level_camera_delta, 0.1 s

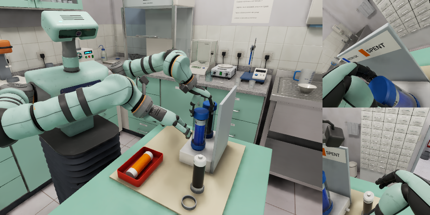R 41 298 497, 37 80 48, 80 0 -61, 79, tips 12 -7 104, 17 85 105, 3 85 105. L 147 317 639, 0 100 0, -97 0 -25, 55, tips 12 -5 105, 18 -72 105, 3 -72 105. Base. Camera 536, 0 42 91, 100 0 0

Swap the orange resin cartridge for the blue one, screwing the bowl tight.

R500500500500500500499t500500500i500500500m500500500 L500500499500507501483t501487499i500508500m500502500 B500500500
